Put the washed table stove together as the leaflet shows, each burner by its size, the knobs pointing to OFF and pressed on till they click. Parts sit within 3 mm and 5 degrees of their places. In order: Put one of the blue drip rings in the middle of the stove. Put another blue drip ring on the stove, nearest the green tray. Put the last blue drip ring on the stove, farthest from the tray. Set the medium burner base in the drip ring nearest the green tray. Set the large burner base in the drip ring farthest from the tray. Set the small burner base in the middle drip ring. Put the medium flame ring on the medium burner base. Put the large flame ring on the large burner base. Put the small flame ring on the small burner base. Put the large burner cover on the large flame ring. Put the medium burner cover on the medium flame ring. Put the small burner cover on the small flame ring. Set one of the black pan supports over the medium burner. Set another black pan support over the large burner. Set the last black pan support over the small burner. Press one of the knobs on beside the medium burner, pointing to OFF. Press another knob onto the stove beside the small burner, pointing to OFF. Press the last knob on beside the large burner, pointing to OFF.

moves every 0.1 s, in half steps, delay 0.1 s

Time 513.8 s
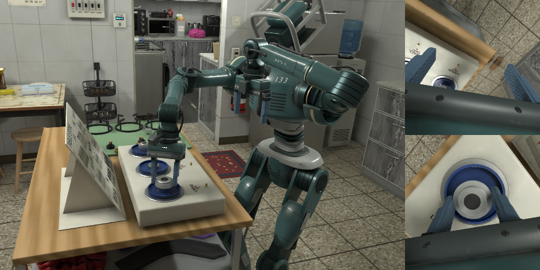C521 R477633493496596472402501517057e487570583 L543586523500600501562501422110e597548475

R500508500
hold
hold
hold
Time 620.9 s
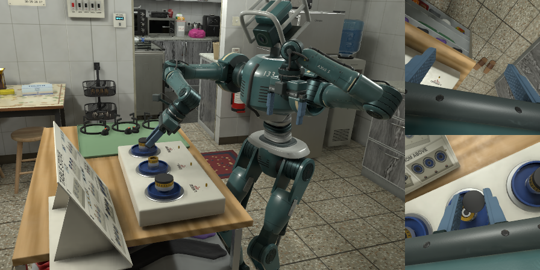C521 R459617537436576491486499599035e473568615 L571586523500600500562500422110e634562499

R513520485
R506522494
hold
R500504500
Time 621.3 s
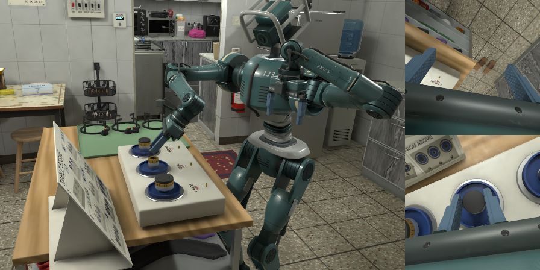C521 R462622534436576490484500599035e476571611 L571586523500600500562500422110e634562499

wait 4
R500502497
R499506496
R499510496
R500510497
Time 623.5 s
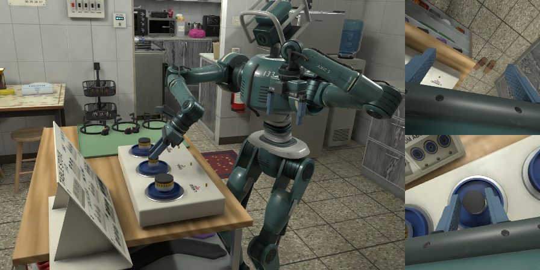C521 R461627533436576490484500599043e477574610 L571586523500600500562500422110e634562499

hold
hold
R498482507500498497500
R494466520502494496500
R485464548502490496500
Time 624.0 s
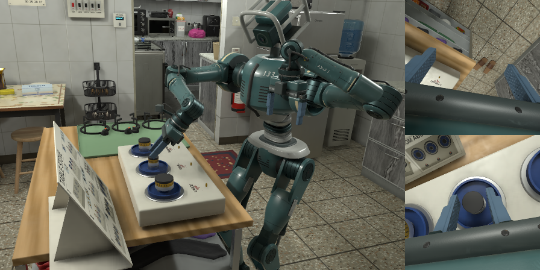C521 R461625533437577489483500599043e476573611 L571586523500600500562500422110e634562499

R478476576502486493500
R469486598503482489500
R466496615505480487497e444486633
R464504619503480489500e457490640
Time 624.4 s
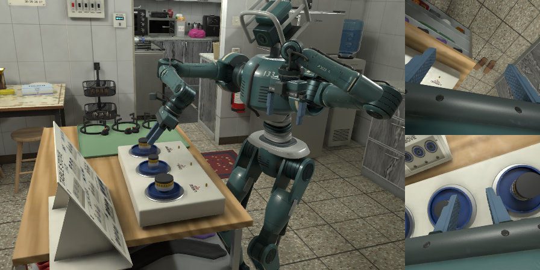C521 R456619551443581483471500596043e466569628 L571586523500600500562500422110e634562499

R466508621505482487497
R466510621505482487500
R466510621506480489500
R467510619506480489500
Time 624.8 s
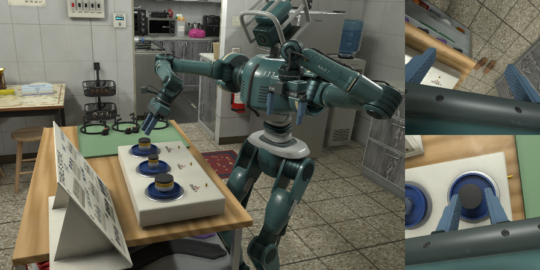C521 R448621577453585478458500591038e459568659 L571586523500600500562500422110e634562499

R466510621506480489496
R464510619506480489500
R466510618507480490500
R466508618507480490500
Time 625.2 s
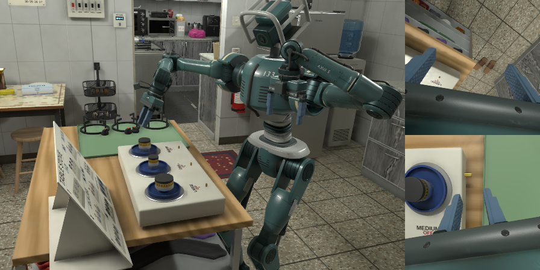C521 R440623603463590475444500583034e464571689 L571586523500600500562500422110e634562499

R466508618507480490496
R466510621507480490500
R466510621509480492500
R464508619509480492500
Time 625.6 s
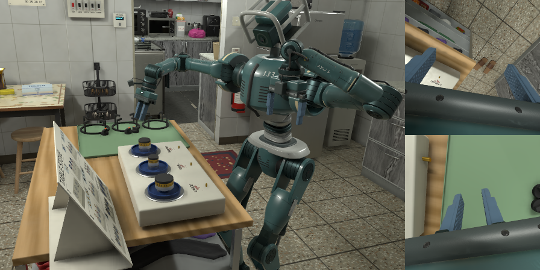C521 R433625630473593475433500574030e477573710 L571586523500600500562500422110e634562499

R464508619509480492500
R464508622509480492500
R466508621510480493500
R466508621510480493500
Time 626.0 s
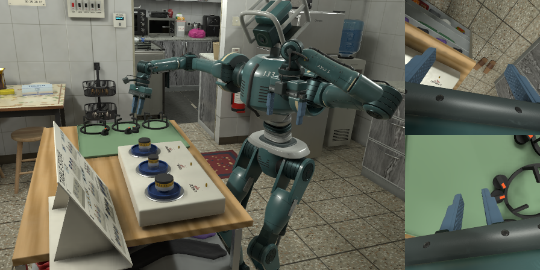C521 R425626656483596478423501563030e487574721 L571586523500600500562500422110e634562499

R464510622510480493500e515508510 Le500498500
R463512621510478493500
R464514616509480495500
R470524602510482496500
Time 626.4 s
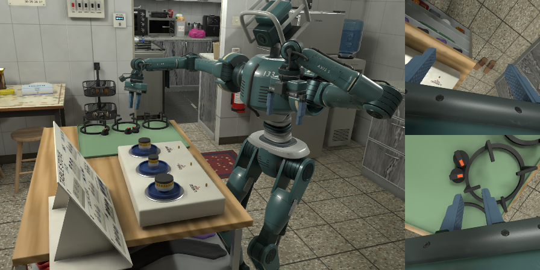C521 R417629682491598482414501551030e491575724 L571586523500600500562500422110e634562499

R475530581509484497500
R483534552507490499500
R492532527504494499500
R498520507
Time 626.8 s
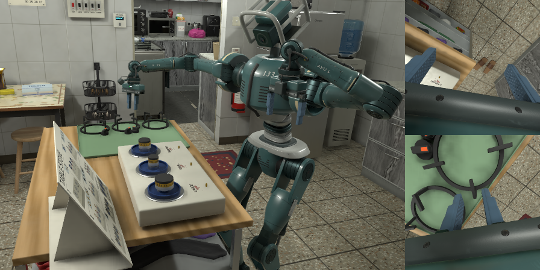C521 R413635698494599486409501542030e489575722 L571586523500600500562500422110e634562499

hold
R499500499501500501500
hold
R500502500
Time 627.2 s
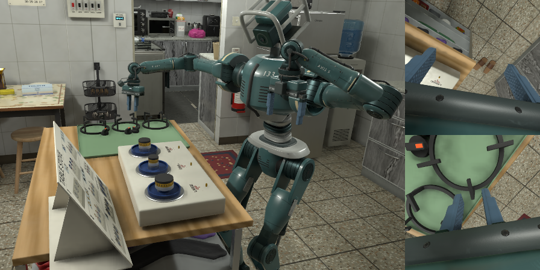C521 R413637698494599487409500541030e489575722 L571586523500600500562500422110e634562499

R504514502500502500500
R507526502
R504534502
R501536501
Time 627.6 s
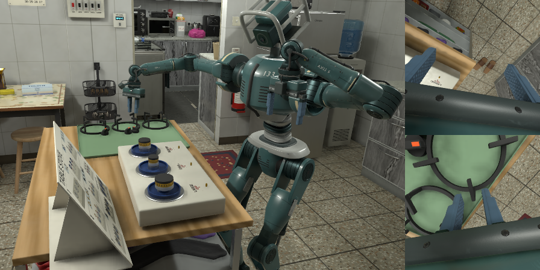C521 R413641698494599487409500542030e489575722 L571586523500600500562500422110e634562499

R500536500
R500534500501502501500
R500532500
R500528500500500500500
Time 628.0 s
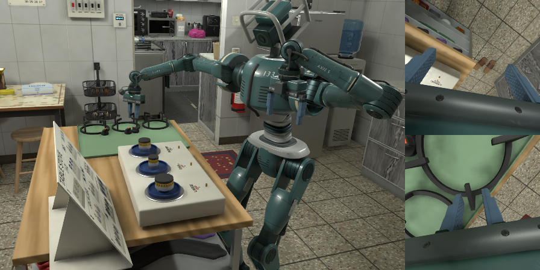C521 R413648698494599488410499543030e488575721 L571586523500600500562500422110e634562499

R500516500
hold
hold
R500500500500500500470
hold
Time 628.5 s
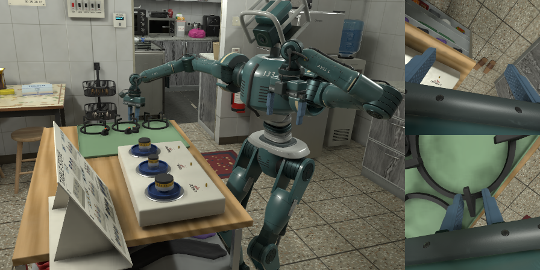C521 R413651698494599488410500543030e487576721 L571586523500600500562500422110e634562499

hold
hold
hold
hold
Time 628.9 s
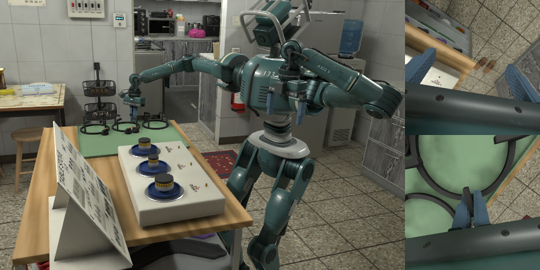C521 R413651698494599488410500543006e487576721 L571586523500600500562500422110e634562499

hold
hold
R501480499
R502458493
R508440470
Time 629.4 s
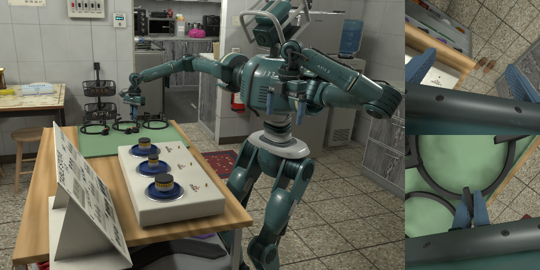C521 R414650698494599488410500543006e488575721 L571586523500600500562500422110e634562499

R517430445
R526434417
R532446398
R537460388
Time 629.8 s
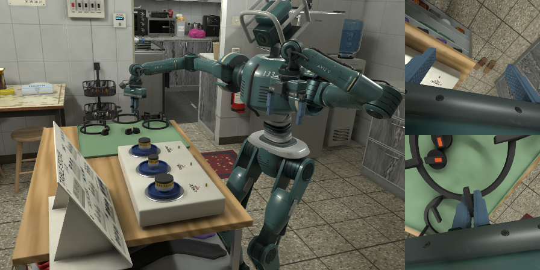C521 R418635684494599489410499543006e490575723 L571586523500600500562500422110e634562499

R538466384
R540470385
R540472385
R541472384
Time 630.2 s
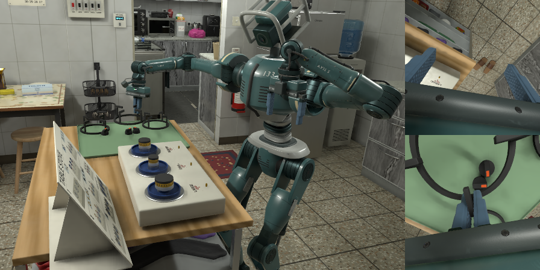C521 R426628660494599488410499543006e485574719 L571586523500600500562500422110e634562499

R543472382500500500500e455488452 Le499500501
R544472387e453484448
R544468387e454482439
R545472385e452482429
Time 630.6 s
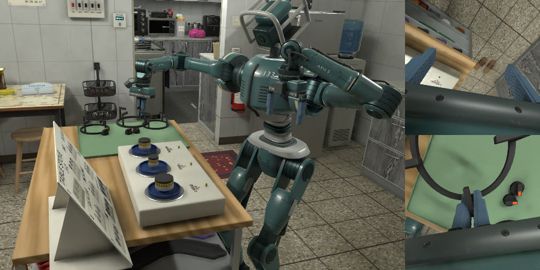C521 R436622634494599489410499543006e476572709 L571586523500600500562500422110e634562499

R544472387e455478424
R547476387e458478415
R547480387e464478413
R545494388
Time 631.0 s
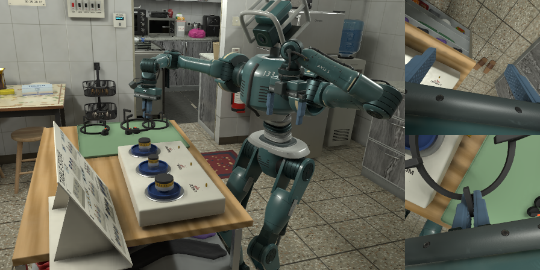C521 R446617609494599489410499543006e465568692 L571586523500600500562500422110e634562499

R542508394
R533530416
R524548441
R512548472
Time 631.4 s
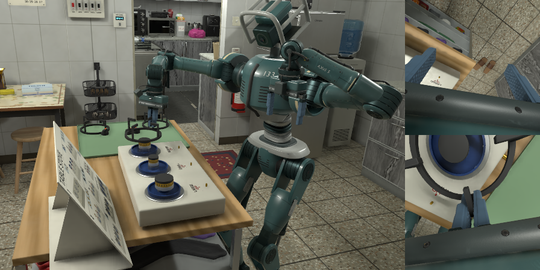C521 R455621589495599489410500543006e460566672 L571586523500600500562500422110e634562499

R503536492
R500518500
hold
R500500500
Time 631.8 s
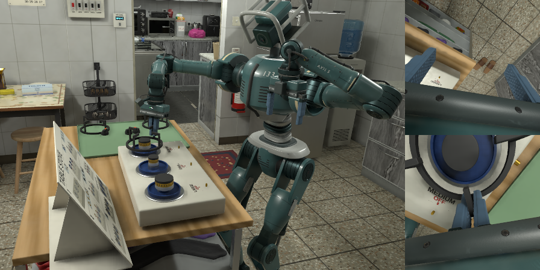C521 R456628586495599489410500543006e459569668 L571586523500600500562500422110e634562499

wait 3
R500500500
R501504499
R501508499497500503500
R500508497
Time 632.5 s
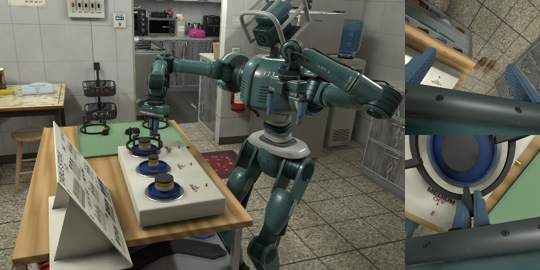C521 R456629586495599489410500543006e459570668 L571586523500600500562500422110e634562499

R499508499
R500508500
R500510500
R500508500
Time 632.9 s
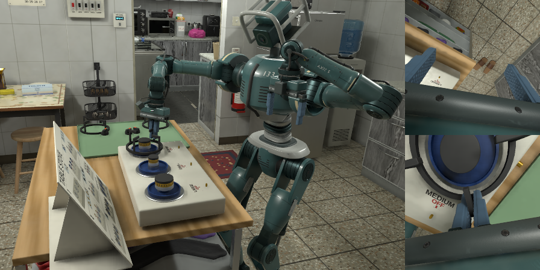C521 R456631586494599488410499543006e459571668 L571586523500600500562500422110e634562499

R500508500
R500508500
R500510500
R500510500
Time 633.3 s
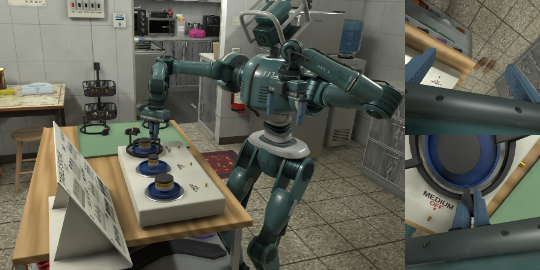C521 R456633586494599488410499543006e459572668 L571586523500600500562500422110e634562499

R501506499
hold
R500498500
hold
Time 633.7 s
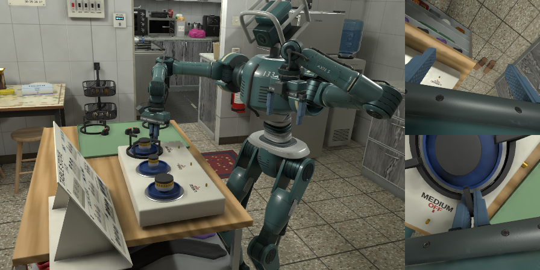C521 R456635586494599488410499543006e459572668 L571586523500600500562500422110e634562499

hold
R500500500500500500524
hold
hold
hold
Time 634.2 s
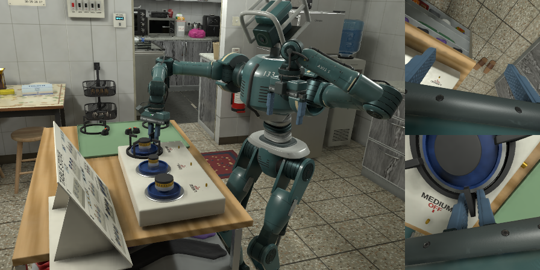C521 R456635586494599488410499543020e459573668 L571586523500600500562500422110e634562499

hold
hold
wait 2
R500478500
R500456500
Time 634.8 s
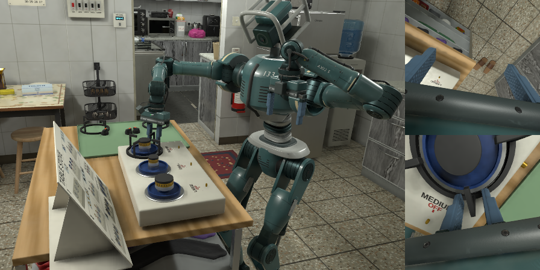C521 R456635586494599488410499543030e459573668 L571586523500600500562500422110e634562499

R500444500
R499448501500502500500
R493460504497506500500e503478506
R488476511497510500500
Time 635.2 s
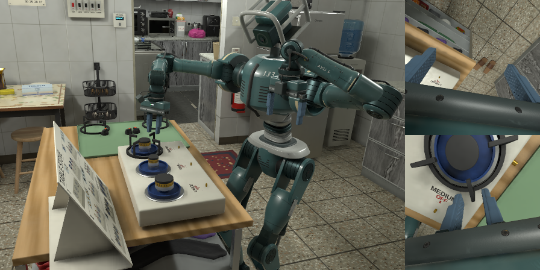C521 R456624586493599487410499544030e459569668 L571586523500600500562500422110e634562499

R475482526497516503500
R458484543496526504500
R438492562491538505500
R421500580490546507500
